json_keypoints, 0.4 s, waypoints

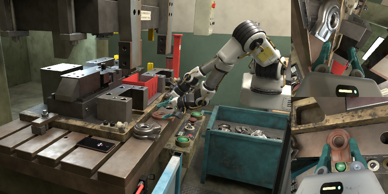R 535 110 86, 64 9 -77, 14 -99 0, 46. L 487 328 122, 89 2 -46, 46 0 89, 44. Camera 174 1362 533, 34 -89 -30, -93 -37 2
{"right": {"points": [458.5, 98.9, 178.2, 530.2, 142.6, 86.3, 539.5, 76.9, 86.2]}, "left": {"points": [380.2, 325.9, 177.2, 501.6, 327.9, 150.9, 472.4, 327.7, 94.0]}}

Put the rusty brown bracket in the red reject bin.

{"right": {"points": [486.1, 84.7, 133.7, 553.1, 124.7, 36.7, 559.6, 58.6, 36.7]}, "left": {"points": [380.9, 328.5, 179.7, 502.0, 328.7, 152.3, 472.4, 329.1, 95.7]}}
